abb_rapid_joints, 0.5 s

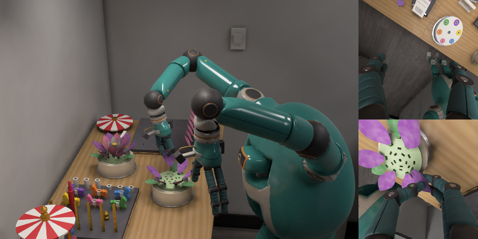R joints 109 95 -99 120 -62 79 -61, 340 -305 140, -19 16 -97, 17 -97 -20, 0, tips 0 6 137, 12 17 148, -12 17 148. L joints 141 67 -109 52 -60 114 -79, 489 375 440, 0 1 -100, 0 -100 -1, 126, tips 0 75 145, 12 -74 147, -12 -74 147. Torso joints 473. Base. Camera 914 1305 1148, -32 -84 -45, -93 37 -2
T_ROB_R: MoveAbsJ [108.8,95.0,-98.8,119.6,-61.9,78.6,-60.6], vmax, fine, tool0;
T_ROB_R: g_MoveTo 0.0;
T_ROB_R: Set_thumb [0.0,6.2,136.5];
T_ROB_R: Set_index [11.5,16.7,147.5];
T_ROB_R: Set_middle [-11.5,17.3,147.8];
T_ROB_L: MoveAbsJ [141.5,67.5,-109.0,52.4,-59.8,114.2,-78.6], vmax, fine, tool0;
T_ROB_L: g_MoveTo 126.1;
T_ROB_L: Set_thumb [0.0,75.1,145.4];
T_ROB_L: Set_index [11.5,-74.1,146.5];
T_ROB_L: Set_middle [-11.5,-74.1,146.5];
Set_torso [472.7];
Set_base [0.0,0.0,0.0];

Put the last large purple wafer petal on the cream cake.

T_ROB_R: MoveAbsJ [108.1,94.5,-98.9,119.4,-64.0,76.5,-57.7], vmax, fine, tool0;
T_ROB_R: Set_thumb [0.0,8.2,135.2];
T_ROB_R: Set_index [11.5,14.3,146.8];
T_ROB_R: Set_middle [-11.5,14.0,146.7];
Set_base [0.1,0.1,0.0];
